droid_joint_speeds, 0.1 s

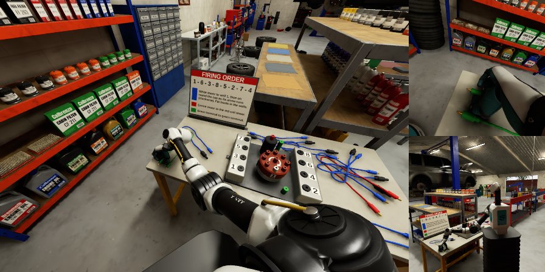R joints 42 -3 57 35 -75 -27, 603 -74 -4, -21 33 -92, 84 54 0, 13, tips 17 27 106, 17 67 107, 6 43 74, -10 41 66, -21 39 60. Torso joints 365. Base. Head -30 42. Camera 77 -44 651, 62 -37 -69, -50 -87 1

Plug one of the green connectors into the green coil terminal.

[0.01, 0.00, -0.02, 0.00, 0.01, -0.01, 0.86, 0.000, 0.000, 0.000, 0.000, 0.000, 0.000, 0.000, 0.000, 0.000, 0.000, 0.000, 0.000, 0.000, 0.000, 0.000, 0.000, 0.000, 0.000, 0.00, 0.00, 0.00]
